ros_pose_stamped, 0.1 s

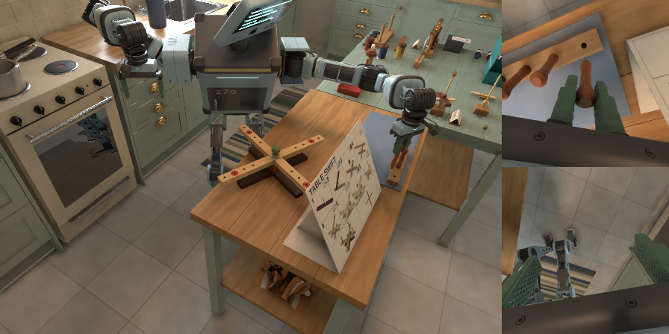R 386 -332 1066, 0 0 -100, 0 -100 0, 110. L 540 576 926, 0 1 -100, 36 -93 -1, 20. Base. Camera 1442 -33 1661, -74 6 -67, 5 100 3
right_pose: {position: {x: 0.3859, y: -0.3323, z: 1.0661}, orientation: {x: 1.000, y: 0.000, z: 0.000, w: 0.000}}
right_gripper: {position: 0.1100}
left_pose: {position: {x: 0.5405, y: 0.5761, z: 0.9265}, orientation: {x: -0.983, y: -0.186, z: 0.001, w: 0.006}}
left_gripper: {position: 0.0205}
base: {forward: 0.0000, left: 0.0000, turn_left: 0.000}

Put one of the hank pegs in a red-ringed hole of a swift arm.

right_pose: {position: {x: 0.3856, y: -0.3324, z: 1.0662}, orientation: {x: 1.000, y: 0.000, z: 0.000, w: 0.000}}
left_pose: {position: {x: 0.5073, y: 0.5479, z: 0.9565}, orientation: {x: -0.966, y: -0.259, z: 0.001, w: 0.007}}
left_gripper: {position: 0.0188}
base: {forward: -0.0001, left: 0.0001, turn_left: 0.000}
